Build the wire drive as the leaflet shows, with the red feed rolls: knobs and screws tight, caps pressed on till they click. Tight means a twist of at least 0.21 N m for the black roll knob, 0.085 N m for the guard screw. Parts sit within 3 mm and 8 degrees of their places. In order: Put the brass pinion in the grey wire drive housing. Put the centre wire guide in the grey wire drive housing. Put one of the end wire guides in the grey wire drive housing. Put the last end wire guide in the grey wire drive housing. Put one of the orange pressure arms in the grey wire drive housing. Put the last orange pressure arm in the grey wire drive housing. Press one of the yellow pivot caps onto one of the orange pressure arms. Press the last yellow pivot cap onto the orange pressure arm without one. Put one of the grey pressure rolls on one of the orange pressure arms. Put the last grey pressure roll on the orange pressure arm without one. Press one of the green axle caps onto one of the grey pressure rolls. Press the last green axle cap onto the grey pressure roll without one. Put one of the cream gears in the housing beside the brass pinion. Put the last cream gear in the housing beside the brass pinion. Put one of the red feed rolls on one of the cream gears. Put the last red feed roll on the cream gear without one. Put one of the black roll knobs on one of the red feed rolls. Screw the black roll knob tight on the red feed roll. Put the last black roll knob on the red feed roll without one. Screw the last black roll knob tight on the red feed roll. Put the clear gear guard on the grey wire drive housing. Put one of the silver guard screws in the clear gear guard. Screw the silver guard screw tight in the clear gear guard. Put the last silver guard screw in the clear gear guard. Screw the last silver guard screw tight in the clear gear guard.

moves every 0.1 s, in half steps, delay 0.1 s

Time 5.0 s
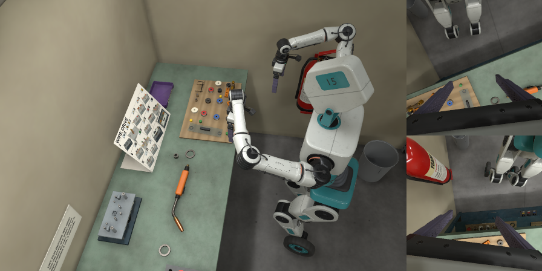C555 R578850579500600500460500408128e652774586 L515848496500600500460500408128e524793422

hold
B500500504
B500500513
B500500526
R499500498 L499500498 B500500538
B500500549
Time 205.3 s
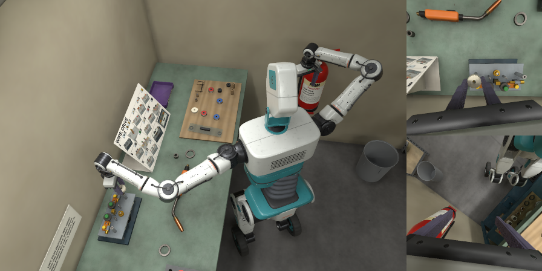C555 R610850568500600500406500466128e666773520 L369861414501600501498501400040e439814397

L474554436e504506494
L484556467
L495542492
L500522500
hold
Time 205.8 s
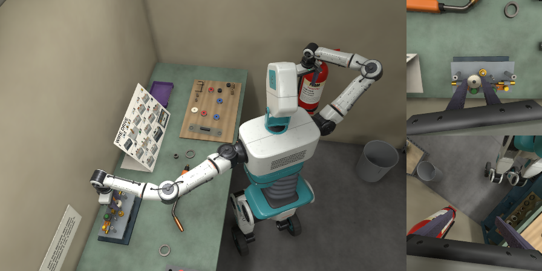C555 R610850568500600500406500466128e666773520 L367872408500600500498500400040e440815395

L500500502
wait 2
L500500500
L500500500
hold
L500500502
hold
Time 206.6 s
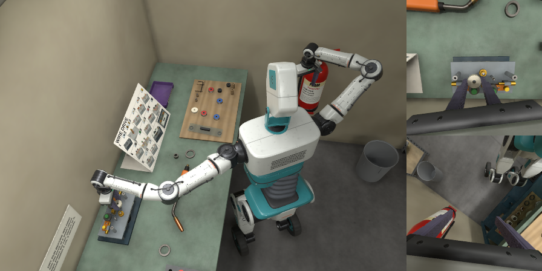C555 R610850568500600500406500466128e666773520 L367872408500600500498500400040e440816395

hold
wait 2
L500504500
L500514500
L502522498
L500518500
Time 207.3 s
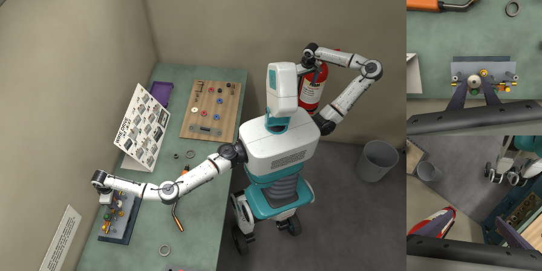C555 R610850568500600500406500466128e666773520 L367874408500600500498500400040e440816395

L500512500
L500510500
L500512500
hold
L500502500
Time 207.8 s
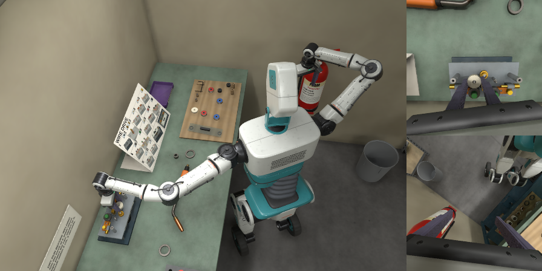C555 R610850568500600500406500466128e666773520 L367878408500600500498500400040e440816394

hold
hold
L500500500500500500515
L500500500500500500511
hold
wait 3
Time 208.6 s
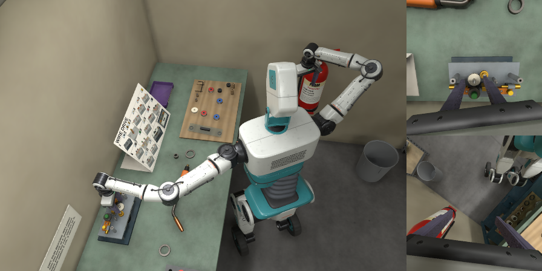C555 R610850568500600500406500466128e666773520 L367878408500600500498500400051e440816394

L500486500
L500462500
L507442514
L520436535
L532454560
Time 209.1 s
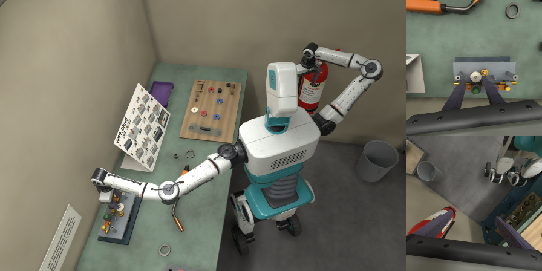C555 R610850568500600500406500466128e666773520 L370865413500600500498500400051e440815395

L546486587
L555508604
L557516608
L559518610
L559516612
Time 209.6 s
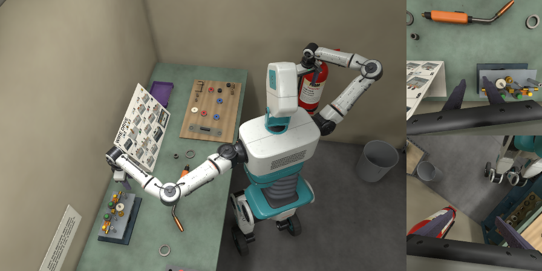C555 R610850568500600500406500466128e666773520 L383867439499600499498499400051e441815394

L561516612
L561516612502502498500
L559516612
L559516612
L559516610
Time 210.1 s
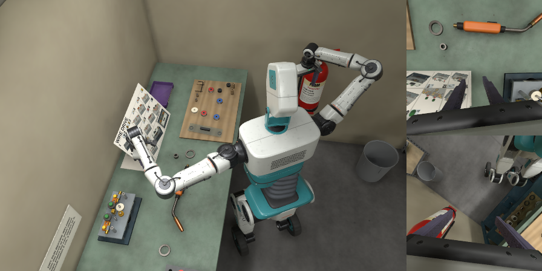C555 R610850568500600500406500466128e666773520 L400871470499600499498499400051e434816405

L557516610
L557514610
L559514610
L559514610
L557514610e484508595
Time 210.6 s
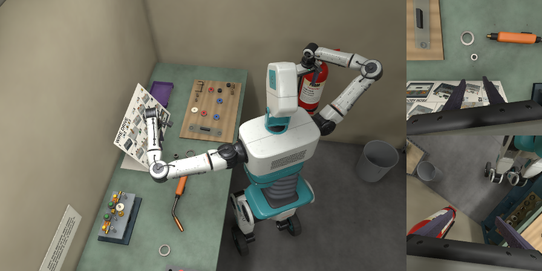C555 R610850568500600500406500466128e666773520 L416876501500600500498500400051e426820428

L557516608e492504598
L557514610
L559514610
L559514610502502500500
L557516608
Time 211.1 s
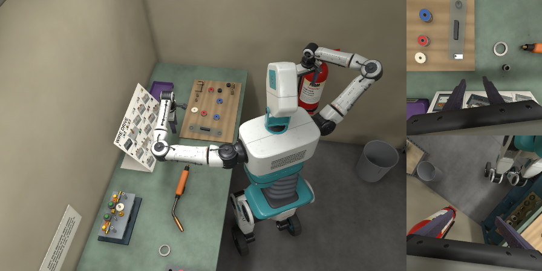C555 R610850568500600500406500466128e666773520 L432880532500600499497499400051e427823458

L557516608
L557514610e545500605
L557514610e555494604
L555514606
L550516597
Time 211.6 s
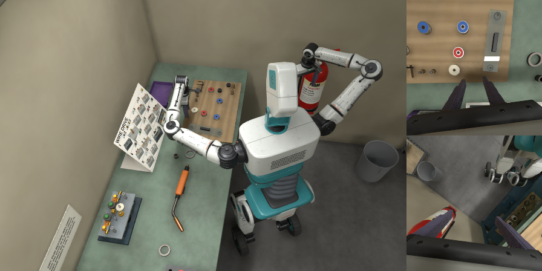C555 R610850568500600500406500466128e666773520 L448884562500600499497499400051e442823488

L537524575
L521536543
L507534520
L499518508
hold
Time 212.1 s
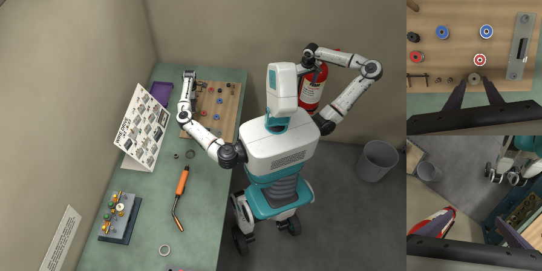C555 R610850568500600500406500466128e666773520 L454891574500600500497500400051e452826499

hold
L500512500
L500526500
L500528500
L500522500
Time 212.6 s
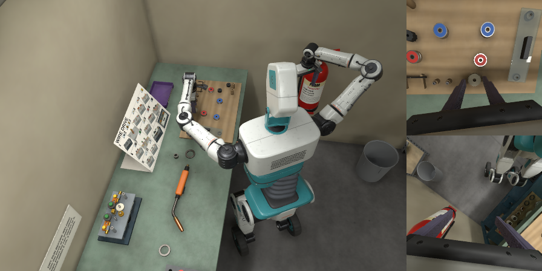C555 R610850568500600500406500466128e666774520 L454896574500600500497500400051e452828498

L500512500
L500504500
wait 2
L500500500500500500460
L500500500500500500460
L500500500500500500460
hold
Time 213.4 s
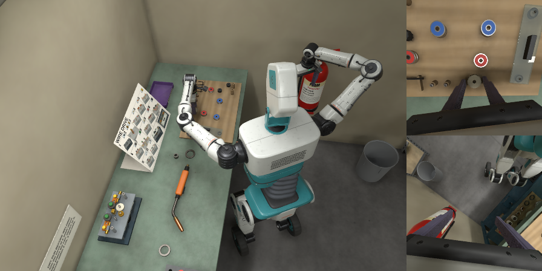C555 R610850568500600500406500466128e666774520 L454897574500600500497500400047e452829498

L500500500500500500460
L500500500500500500490
L498486496500500500490
L495464490500500500490
L482454467500502500500
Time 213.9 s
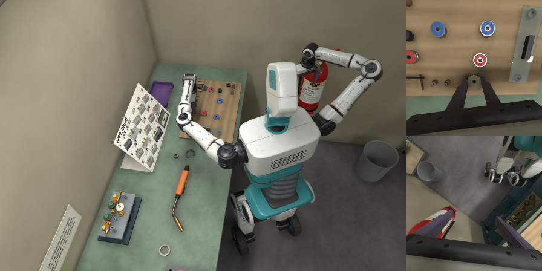C555 R610850568500600500406500466128e666774520 L453893573500600501497501400040e451827497

L466460432498504500500
L454472407498504498500e428488413
L447480394498504498500e429486397
L445482388498504498500e439492394
L445482386498504498500
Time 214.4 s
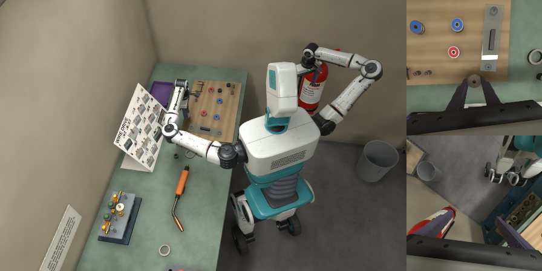C555 R610850568500600500406500466128e666773520 L441885548500600501493501400040e432824473

L443482386498506500500
L445484386
L445484388496504498500
L443482388496506498500
L443484388498506500500
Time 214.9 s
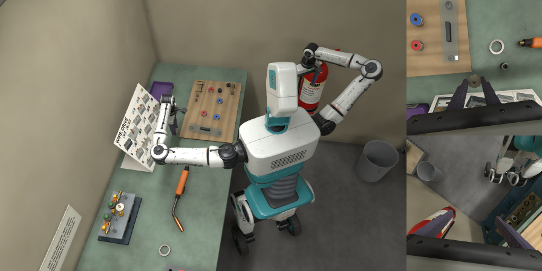C555 R610850568500600500406500466128e666773520 L424880513500600501488501401040e425822442

L445484388498504500500
L445482388498504500500
L443482388498504500500
L443482388498504500500
L445482390498504500500
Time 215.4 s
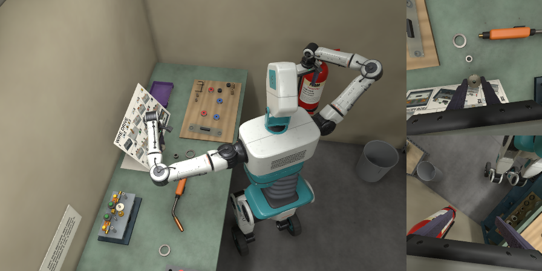C555 R610850568500600500406500466128e666773520 L408875482500600500483500401040e430817413

L445482390500504500500e531496426
L443482388500504500500e534500434
L443484390498504500500
L445484390498504502500
L445482390498506502500
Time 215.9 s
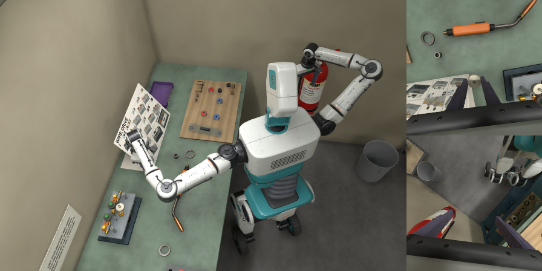C555 R610850568500600500406500466128e666773520 L394870454500600501480501402040e440816395

L445482388
L443482388498504500500
L443482390498506502500
L445482392
L445482390498504502500
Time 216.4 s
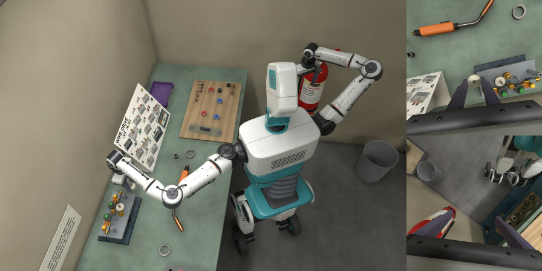C555 R610850568500600500406500466128e666773520 L379865423500600500475500403040e444814390

L443482390
L441482392498504502500
L448500404498506502500
L459532421
L471546448496502502500
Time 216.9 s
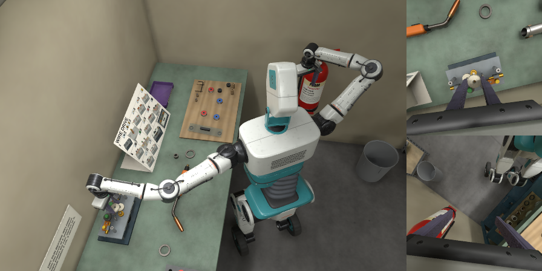C555 R610850568500600500406500466128e666773520 L366865395501600501471501404040e439812397

L485542477
L494530498
L498512502
hold
hold
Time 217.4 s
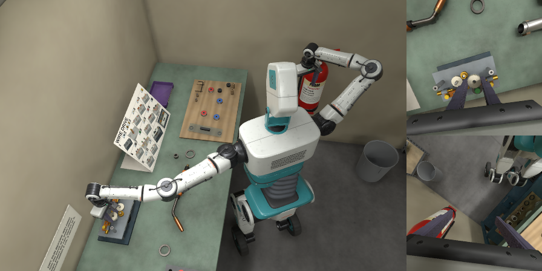C555 R610850568500600500406500466128e666773520 L364872392500600500471500404040e438814398

L502502502
L502506502
L502514500
L500522500
L500520500
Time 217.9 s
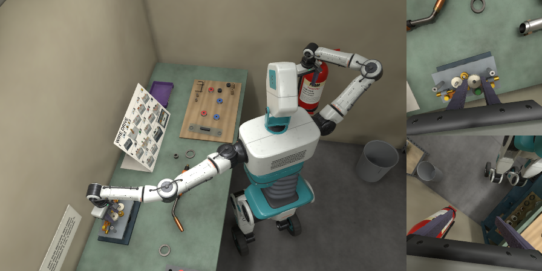C555 R610850568500600500406500466128e666773520 L364875392500600499471500404040e439815397

L500512502
L500510500
L500512500
hold
L500502502
